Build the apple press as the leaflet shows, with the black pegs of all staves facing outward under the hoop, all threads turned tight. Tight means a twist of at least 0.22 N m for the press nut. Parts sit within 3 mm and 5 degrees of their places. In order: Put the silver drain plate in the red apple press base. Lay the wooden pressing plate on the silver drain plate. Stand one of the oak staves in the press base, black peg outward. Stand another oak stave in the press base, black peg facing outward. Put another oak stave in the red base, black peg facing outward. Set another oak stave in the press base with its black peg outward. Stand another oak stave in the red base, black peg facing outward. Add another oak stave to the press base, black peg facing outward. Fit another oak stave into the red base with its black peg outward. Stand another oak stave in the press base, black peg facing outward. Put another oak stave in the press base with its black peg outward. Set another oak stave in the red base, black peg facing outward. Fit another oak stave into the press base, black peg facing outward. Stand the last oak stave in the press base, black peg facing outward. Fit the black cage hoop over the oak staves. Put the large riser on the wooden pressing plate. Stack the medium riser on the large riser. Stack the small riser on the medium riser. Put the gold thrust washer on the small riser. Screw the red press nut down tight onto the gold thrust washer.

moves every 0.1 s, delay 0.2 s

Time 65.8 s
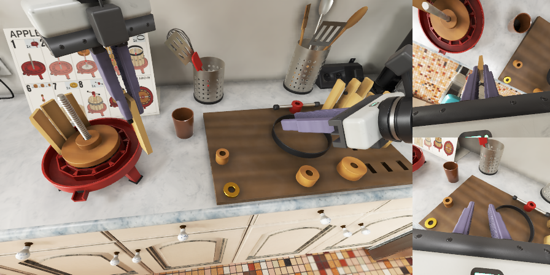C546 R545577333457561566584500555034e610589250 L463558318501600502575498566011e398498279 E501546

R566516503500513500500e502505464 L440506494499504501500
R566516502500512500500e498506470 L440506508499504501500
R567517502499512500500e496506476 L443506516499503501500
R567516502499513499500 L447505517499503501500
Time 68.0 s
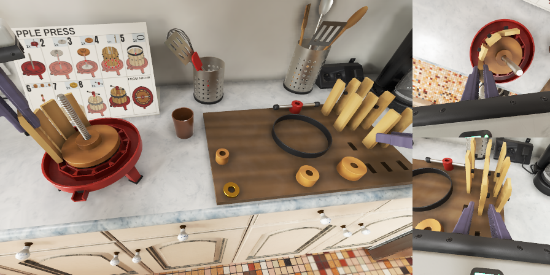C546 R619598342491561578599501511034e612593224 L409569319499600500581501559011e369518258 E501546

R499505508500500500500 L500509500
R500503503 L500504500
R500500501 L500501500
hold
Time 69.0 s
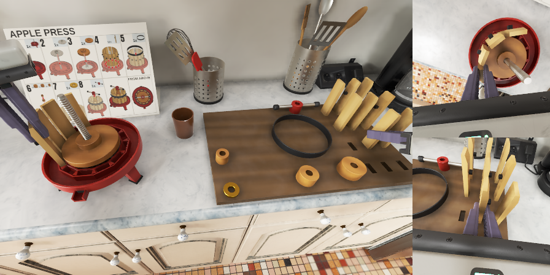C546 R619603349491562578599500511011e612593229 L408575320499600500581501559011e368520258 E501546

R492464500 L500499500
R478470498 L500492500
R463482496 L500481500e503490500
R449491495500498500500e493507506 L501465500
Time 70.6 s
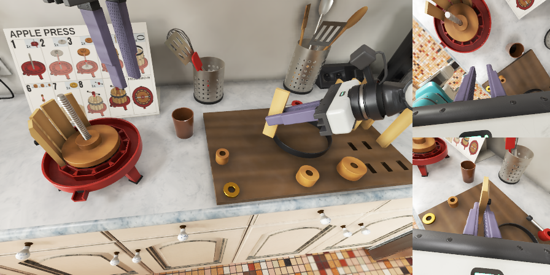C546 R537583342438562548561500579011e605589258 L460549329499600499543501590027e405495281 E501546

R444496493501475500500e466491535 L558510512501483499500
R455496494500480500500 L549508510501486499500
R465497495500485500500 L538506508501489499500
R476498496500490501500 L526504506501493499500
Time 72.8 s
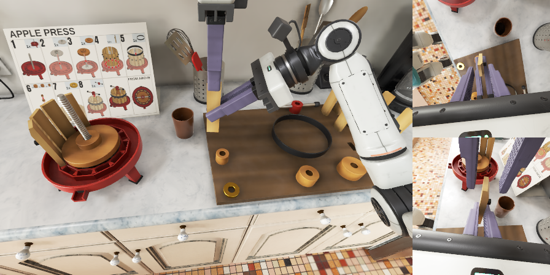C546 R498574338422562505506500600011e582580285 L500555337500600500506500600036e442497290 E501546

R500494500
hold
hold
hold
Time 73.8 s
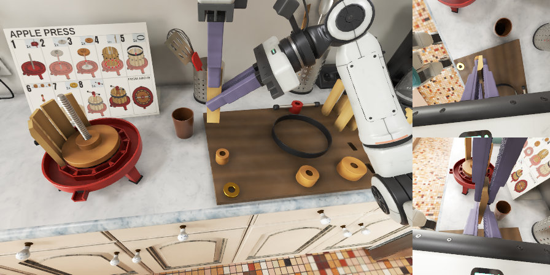C546 R498568338421562505506500600012e581576287 L500555338500600500506500600011e442497290 E501546

hold
R502500500 L499500500
R509500500 L493500500
R519501499500501500500 L483500501
R536504499500505500500 L468502504500499500500
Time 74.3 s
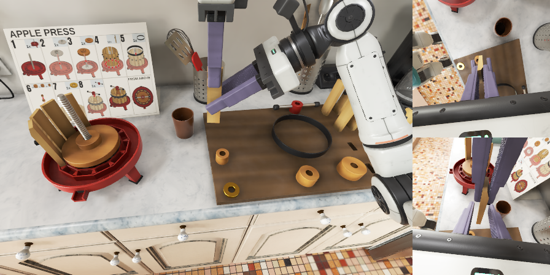C546 R498568338421562505506500600034e581576287 L500555337500600500506500600011e442497290 E501546

R551506499500509500500 L455504507500497500500
R561510500500515500500 L445506509499496500500
R566514501500520500500 L440507510499495500500
R568515501500522500500 L438508510500495501500
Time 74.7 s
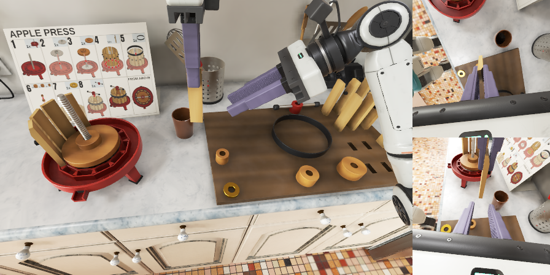C546 R513569337422562511513500599034e591579281 L487556339500600501504499600011e430496290 E501546

R568515501499523500500e532510452 L438508510500495501500
R568515501499523500500e526509452 L439507511500495501500
R569515501500522500500e522506452 L439508511500496500500
R569515501500522500500e517505454 L442508510500496500500
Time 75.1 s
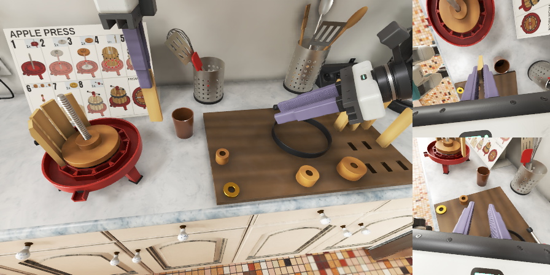C546 R542575338429561535544500590034e608584261 L461559344500600500496500600011e411499287 E501546

R569515500499523500500e511505458 L448506509500497501500
R570516500499523500500e505507463 L457505508500498501500
R572516500500523499500e500508468 L467504506
R572516500500523499500 L478503504
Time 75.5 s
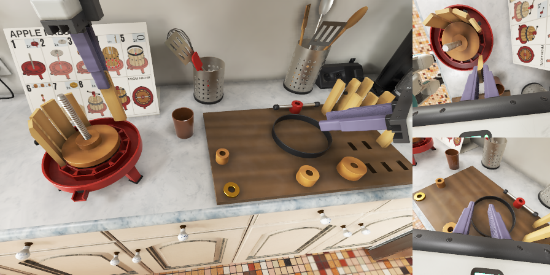C546 R573581338445561557572500570034e616587240 L436562348501600500491500600011e399503283 E501546

R571517499499523500500 L487501502
R569516499499523500500 L494500501
R564515499500521500500
R554513499500518500500
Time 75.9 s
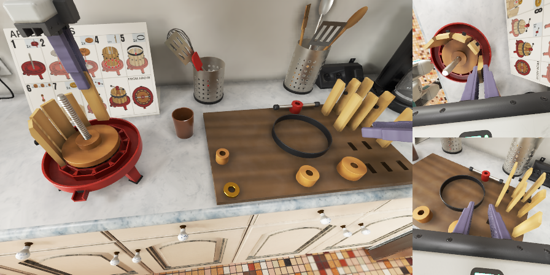C546 R603588337467561572591500542034e615590228 L425563350500600500490500599011e395505282 E501546

R543511499499514500500
R529507499499510500500
R517504499500506500500
R507502500 L500500500
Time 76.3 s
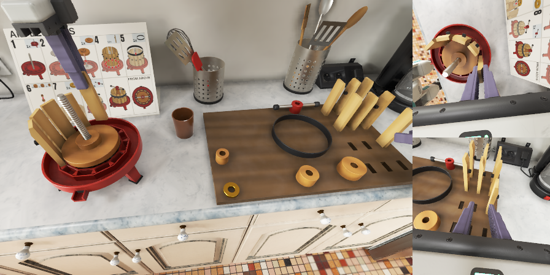C546 R625592336485561578598500519034e614591224 L424563350500600500490500599011e394505281 E501546

R502501500500501500500
R500501500
hold
hold
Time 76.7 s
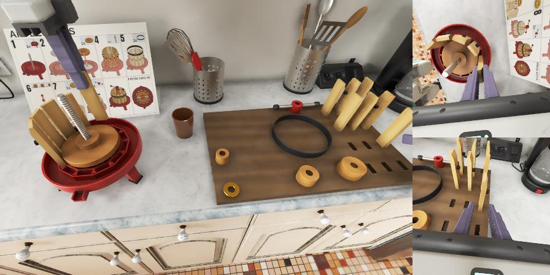C546 R632594336491561578599500511034e614591224 L424563350500600500490500599011e394505281 E501546

hold
hold
L501500500
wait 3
R500503505 L495503498
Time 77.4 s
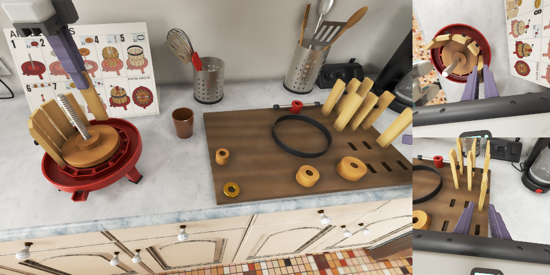C546 R632594336491561578599500511034e614591223 L425563350500600500490500599011e394505282 E501546

R499506511 L490507496501500500500
R498510518 L491514497
R497513522 L496519499
R498515523 L499520500
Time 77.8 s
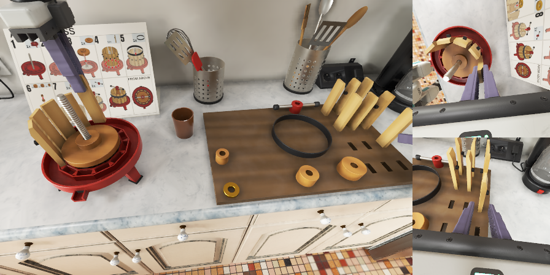C546 R631596339491562578599500511034e614591225 L422566349500600501490499599011e392505280 E501546

R499513520500500500466 L500517500
R498509514 L500513500
R499505508 L500509500
R500502504 L500505500
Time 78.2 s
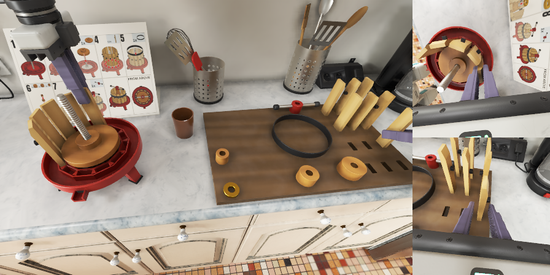C546 R631601348491562578599500511034e613591231 L422573349500600501490499599011e390508280 E501546

hold
hold
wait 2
R500492500 L500500500500500500516
R499481500
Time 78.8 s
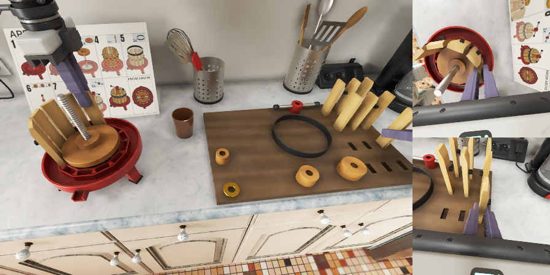C546 R630603350491562578599500511011e613591233 L422575349500600501490499599011e389509280 E501546

R496468499
R489463498 L500499500
R472471497e501498505 L500493500
R455485495 L500483500
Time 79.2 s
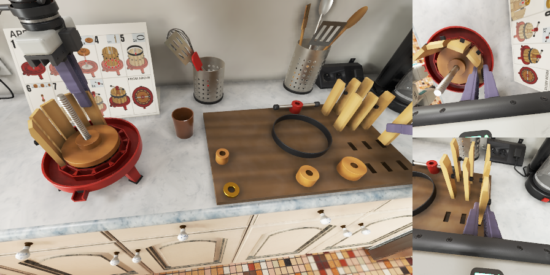C546 R630595350491562578599500511011e615589234 L422575349500600501490499599016e389509280 E501546

R442494494 L500469499e507485498
R435497493500499500500 L502458498
R431498493500495500500 L513460494500502500500
R430497494500491500500 L524470488500505501500
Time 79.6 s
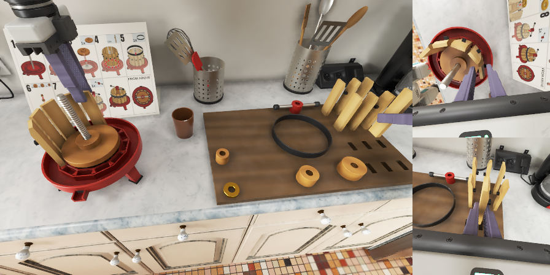C546 R612587348492562578599500511011e614590235 L422568349500600501490499599027e391506280 E501546

R429496495500485501500 L539483482500508501500
R427495496500480501500e492503520 L551494476499510500500
R427495496500477501500e490502525 L557499474499511500500
R427494496500476501500e489500527 L558500477500511500500
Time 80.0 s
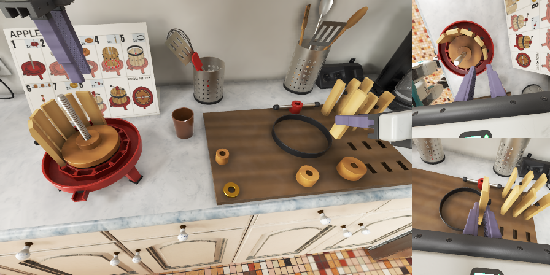C546 R585586346485562577598499519011e611592239 L429555345500600501495499600027e395500279 E501546

R427494494500476501500e487499530 L560500482500511499500
R427495494500476500500e482499533 L561500489499511499509
R428495494500476500500e477499536 L562501497499511499500
R429494494500476501500 L562500504499511499500
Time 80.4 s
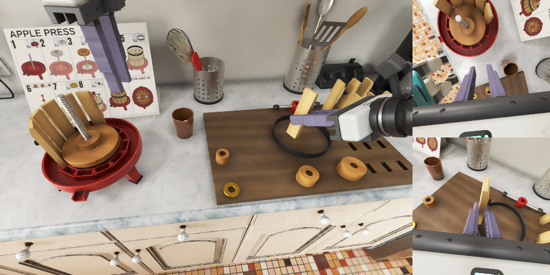C546 R550583343458562566584500554011e606593251 L457554334499600501513499599027e404496281 E501546

R431494494500477501500 L559501507499511499500
R436495494500478501500 L553500508500510500500
R446496495500482501500 L543500507501508500500
R458496496500486501500 L533500506501506499500
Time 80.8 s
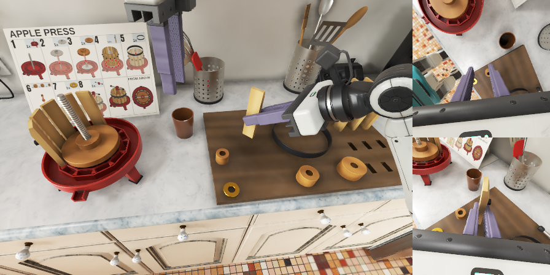C546 R519581340438562547561500580011e595591266 L484554334500600499530501595036e425496289 E501546

R472497497500490501500 L522500504501504499500
R483499498501494500500 L513500502
R492499499 L506500501
hold
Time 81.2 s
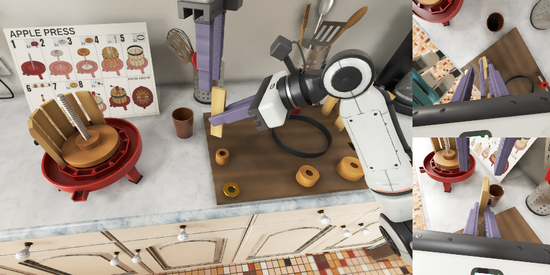C546 R500580338428562532541501591011e585589276 L499554337500600500539500592036e441498291 E501546

hold
hold
L500500500500501500500
R501499500
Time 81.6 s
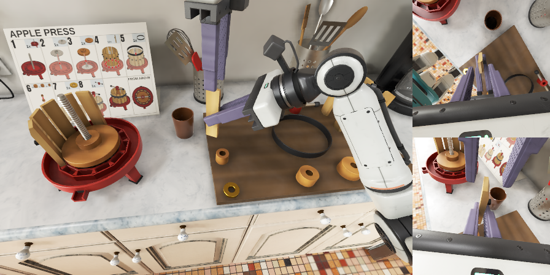C546 R498580338428562531539500592011e584589277 L501554337500600500539500592036e442498291 E501546

R501494500
R501486500
R501479500e495490511
R501475500
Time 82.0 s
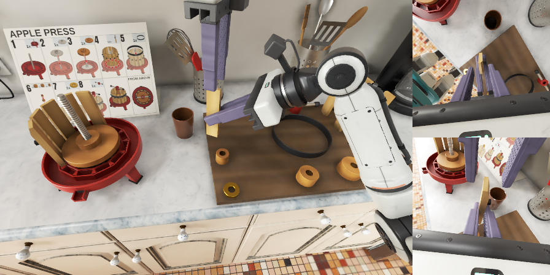C546 R498579338428562531540500592011e584588277 L501554337500600500540500592036e442498291 E501546

R500480500
R500487500 L500500500500500500464
hold
R500498501
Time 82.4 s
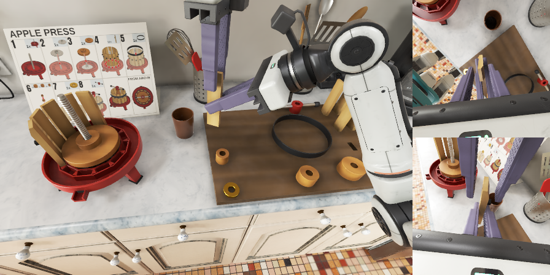C546 R498569338428562531540500592011e583584282 L501555337500600500540500592036e442498291 E501546

hold
hold
R500500500500500500500
R500500500500500500523
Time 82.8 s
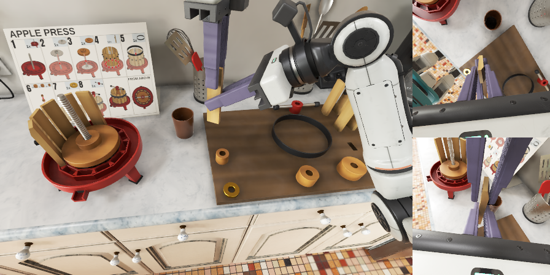C546 R498568338428562531539500592011e582583283 L501554337500600500540500592011e442498291 E501546

hold
hold
hold
hold
hold
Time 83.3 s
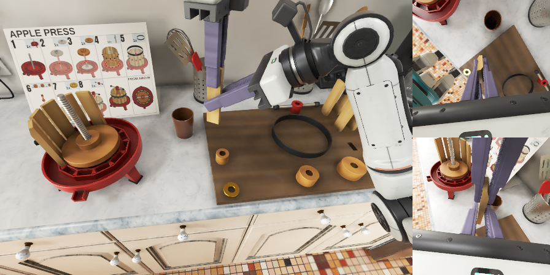C546 R498568338428562531540500592027e582583283 L501554337500600500540500592011e442498291 E501546

R501500500 L499500501
R507500497 L493500503
R516501494 L483500506
R532504494500503500500 L467503508
R546507496500508500500 L452505509
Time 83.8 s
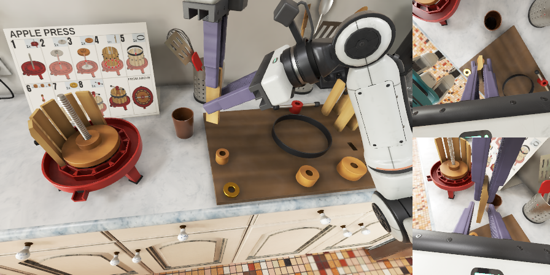C546 R500568338428562531540500592034e583583282 L499555338500600500540500592011e441498291 E501546

R556512503500513500500 L441507509
R561516510499517500500e529511466 L436509508e452502492
R563517513499519500500e525510464 L435510507
R564517514500520500500e523508463 L436509507500501501500
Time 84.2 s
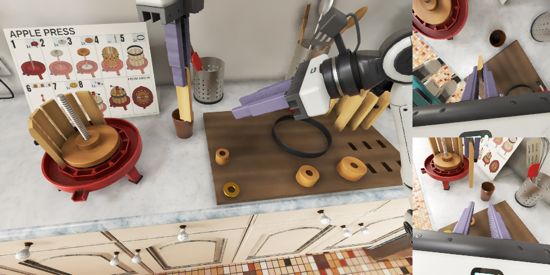C546 R518571337432561540550500587034e595586272 L480557341500600501540499592011e425499291 E501546

R565518514500521499500e521506464 L439508507
R564518513500520499500e517505466 L444508507
R564518513500520500500e512505469 L453507506
R565518513500520500500e509505472 L464505504
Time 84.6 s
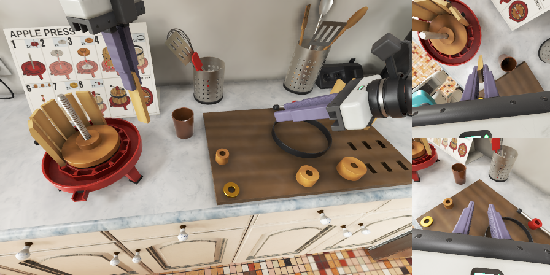C546 R543577342444561555570500571034e606590256 L456560344500600501541499591011e405501286 E501546

R566518513500521500500e506504476 L476503503
R566517512500521499500e503503480 L486502502500500500500
R562517511500519499500 L493501501
R556515510500517500500
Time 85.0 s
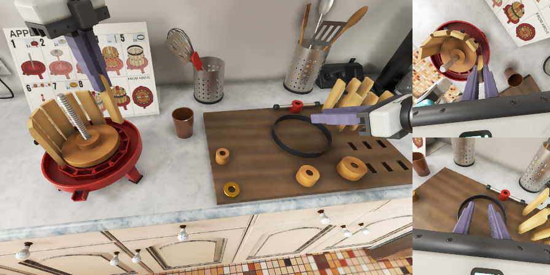C546 R571585347462561570588500547034e610592243 L437563346500600500541500591011e397504283 E501546

R547513508500515500500
R536510506500512499500
R524507504499508499500
R514504502500505500500
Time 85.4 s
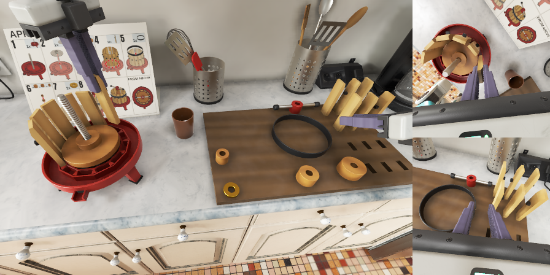C546 R599592352484561578598501519034e610593238 L434564347500600500541500591011e396505282 E501546

R506502501
R502501500
hold
hold
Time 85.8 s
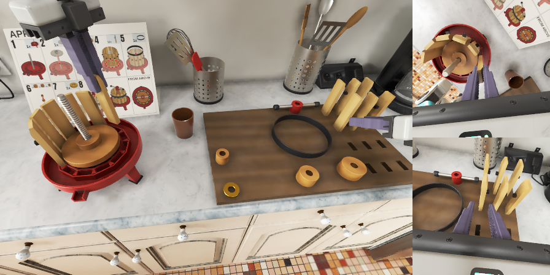C546 R606594353491561579599500511034e610593237 L434564347500600500541500591011e396505283 E501546

R498504508 L495503501
R497509518 L491507502
R497514526 L492515502
R497517528500500500466 L496520501
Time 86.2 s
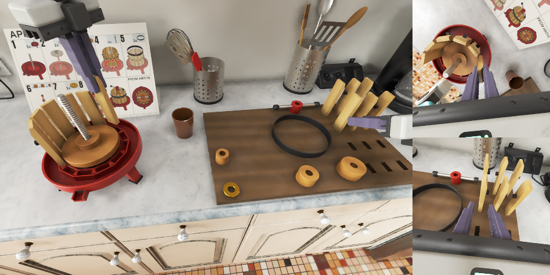C546 R606596356491561579599500511034e610593238 L433564347500600500541500591011e396505283 E501546

R497514522 L499519501
R498509514 L500516500
R499504507 L500513499
L500510500
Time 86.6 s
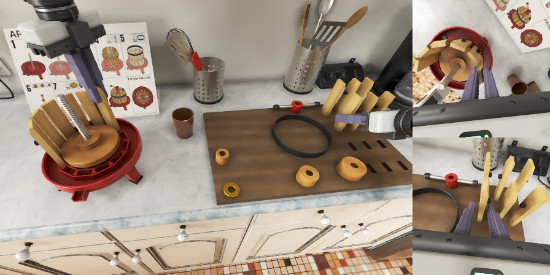C546 R605602366491561578599500511020e607594245 L431572348500600500541500591011e393508283 E501546

hold
R500502501500500500500 L500502501500501500500
hold
hold
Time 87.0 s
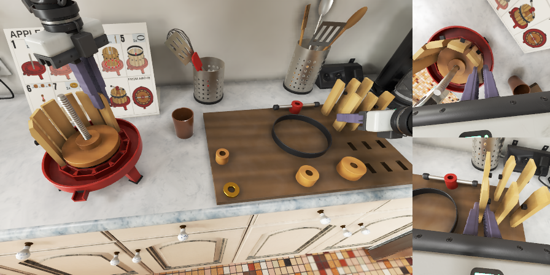C546 R605602367491562578599500511011e607594247 L431576348500600500541500591011e393510283 E501546

R500494501 L500500500500500500516
R499484501
R497468501
R491460500 L500498500
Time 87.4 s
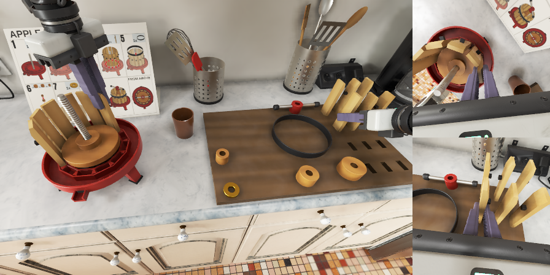C546 R605602367491562578599500511011e607593247 L431576348500600501542499591011e392510283 E501546

R476469497e498496513 L500492500
R461482494500499500500e491504511 L500483500
R447491491500496500500 L501468500
R438494487500493500500 L504456498
